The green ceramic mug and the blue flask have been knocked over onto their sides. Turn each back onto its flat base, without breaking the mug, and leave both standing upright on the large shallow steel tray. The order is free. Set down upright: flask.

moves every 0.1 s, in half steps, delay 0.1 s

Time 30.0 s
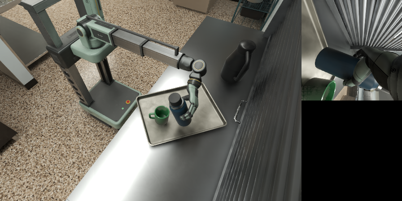C555 R533682362426558465538492408071t516505624i521591625m504591625r488590622e537652417

R536528617493486546500
R529534600492488539500
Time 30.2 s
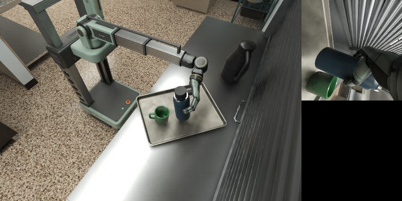C555 R536683372421546461542495410071t516505624i521591625m504590625r488590622e541657427

R520536573494490529500
R513536549496494520500
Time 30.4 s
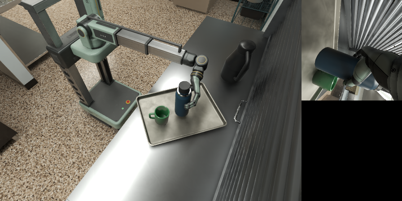C555 R538685379418537457546498411071t516504625i521591625m504590625r488590622e544662436

R507524528
hold
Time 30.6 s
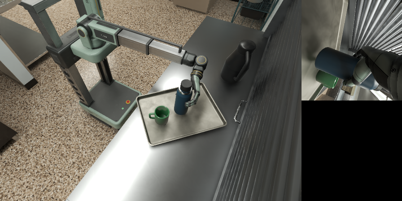C555 R539688383417532455547499412071t516504625i521591625m505590625r488590622e545667441

hold
hold
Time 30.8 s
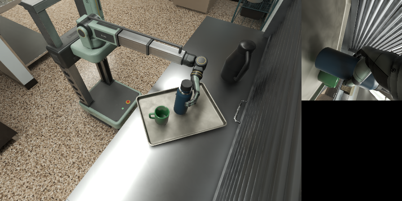C555 R540689384416531455547500412071t516504625i521591625m505590625r488590622e546669442

hold
R500498500
Rt498537494
R498498500
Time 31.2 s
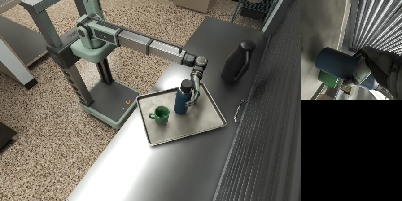C555 R540689384416531455547500412071t516504624i521591625m505590625r488590622e546669442

hold
hold
R498504500
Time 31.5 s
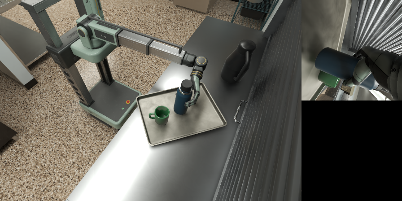C555 R540689384416531455547500412071t516504624i521591625m505590625r488590622e546669442

R496512499
R496518499500500498500
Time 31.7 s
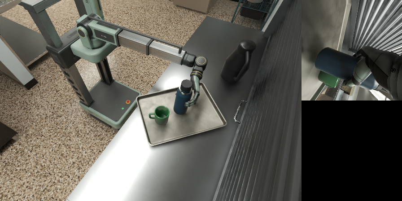C555 R540690384416531455547500412071t516504624i521591625m505590625r488590622e546669442

R496520499
R498520500
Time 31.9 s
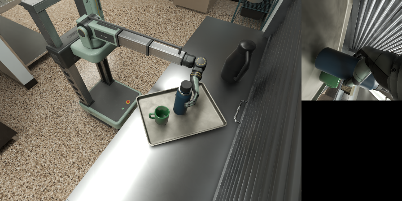C555 R539691384416532455547500412071t516504624i521591625m505590625r488590622e545670442

R498516500
R500514500
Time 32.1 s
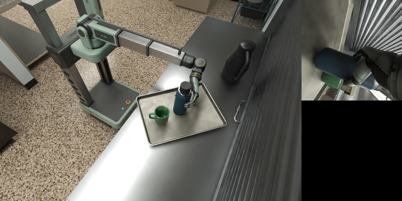C555 R539693384417532455547500412071t516504624i521591625m505590625r488590622e545672442

R500508500
R500504500
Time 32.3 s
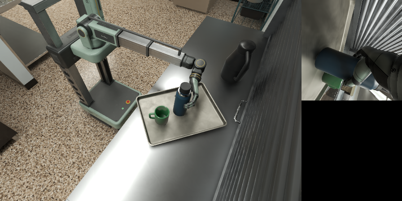C555 R539694384417532455547500412071t515504624i521591625m504590625r488590622e545673442

hold
hold
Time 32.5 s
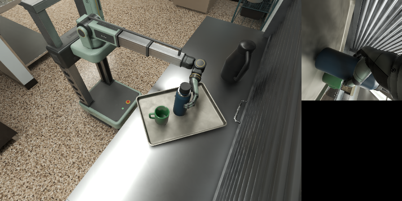C555 R539694384417532455547499412071t515504624i521591625m504590625r488590622e545673442

R498504498t500528497i500483499m500492499r500496500
Rt500510500i500494500m500497500r500498500
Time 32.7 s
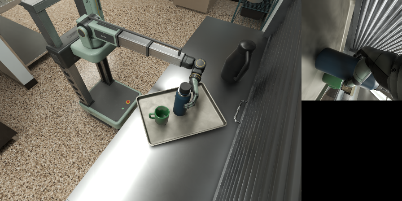C555 R539694384417532455547499412071t514504624i521590625m504590625r488590622e545673442

R498502498t501500500i500501500m500501500r500501500
Rt501500500
Ri500501500m500501500r500502500
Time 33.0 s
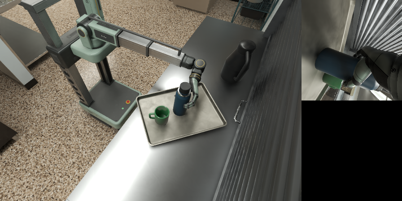C555 R539694384417532455547499412074t514502624i521591625m504591625r488590622e545674442

R500500500t501501500i500501500m500501500
Rt501499500i500503500m500503500r500503500
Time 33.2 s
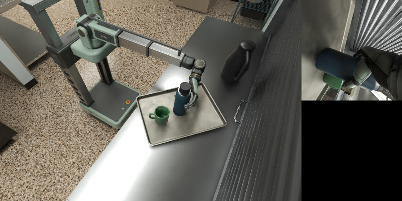C555 R539695384417532455547500412076t514501624i521592625m504592625r488592622e545674442

Rt501493500i500507500m500506500r500506500
Rt501490500i500509500m500509500r500509500
Rt500491500i500509499m500511500r500511500
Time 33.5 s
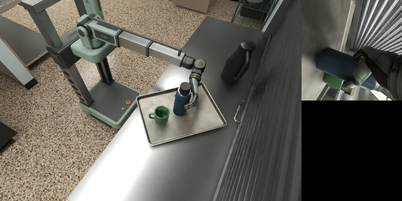C555 R539695384417532455547500412081t515499624i521596625m504595625r488595622e545674442

Rt500493499i500506499m500508500r500509500
hold
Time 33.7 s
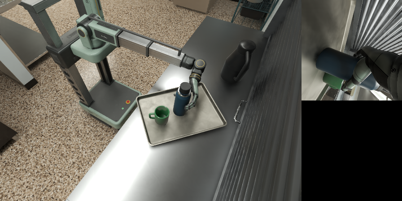C555 R539695384417532455547500412096t515492624i521603625m504602625r488602622e545674442

hold
Rm500501500
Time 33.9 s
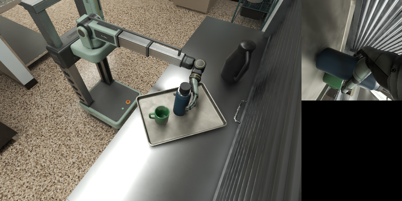C555 R539695384417532455547500412096t515488623i521606624m504606625r488607622e545674442

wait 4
R502496500
R509488504
R524476511
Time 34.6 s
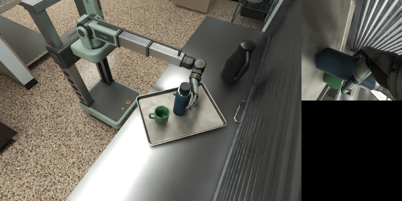C555 R539695384417532455547500412096t515488623i521606624m504606625r488607622e545674442

R544456523
R565436533
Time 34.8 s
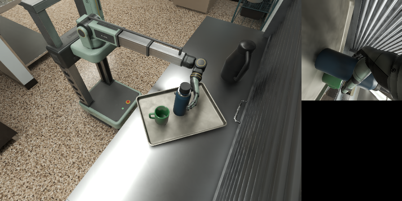C555 R541693385417532455547500412096t515488623i521606624m504606625r488607622e546673443

R583420545
R594412551
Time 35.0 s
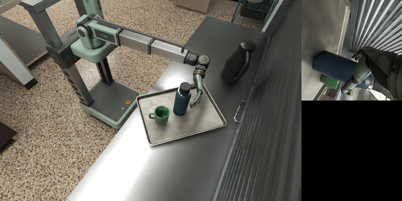C555 R545688387417532455547500412096t515488623i521606624m504606625r488607622e550670445

R598414552
R592420549
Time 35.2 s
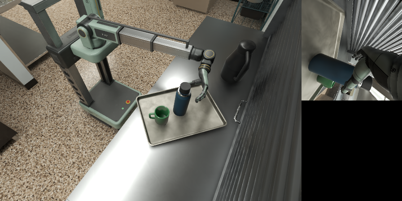C555 R553682391417532455547500412096t515488623i521606624m504606625r488607622e556664448

R577432542
R561446532
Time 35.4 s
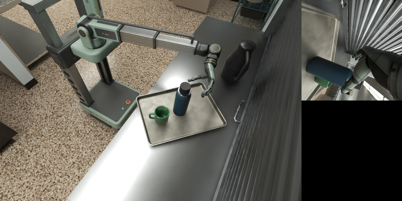C555 R560676395417532455547500412096t515488623i521606624m504606625r488607622e563659451

R539464522
hold
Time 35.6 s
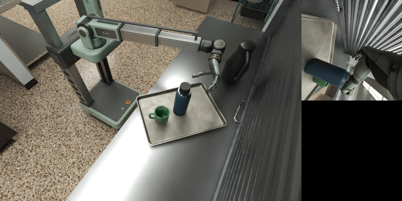C555 R564672398417532455547500412096t515488623i521606624m504606625r488607622e568654453

hold
R502496500
